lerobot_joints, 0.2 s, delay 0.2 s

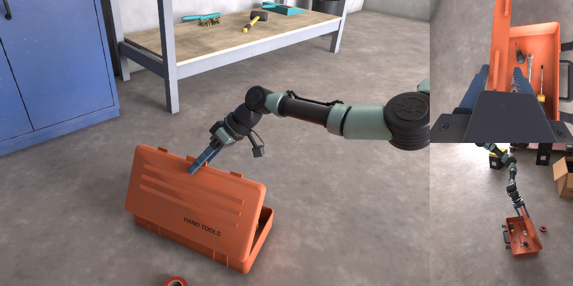R joints -44 58 91 79 -27 -58 -19, 665 16 244, 62 9 -78, -36 -85 -38, 44. Torso joints 25. Camera 562 679 779, 7 -82 -57, -100 -9 0
{"j1.pos": -43.7, "j2.pos": 57.8, "j3.pos": 91.0, "j4.pos": 78.8, "j5.pos": -26.8, "j6.pos": -58.2, "j7.pos": -18.6, "grip.pos": 55, "t1.pos": 25.2}

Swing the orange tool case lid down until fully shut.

{"j1.pos": -32.4, "j2.pos": 51.7, "j3.pos": 95.0, "j4.pos": 73.4, "j5.pos": -12.4, "j6.pos": -62.4, "j7.pos": -31.9, "grip.pos": 65, "t1.pos": 26.5}
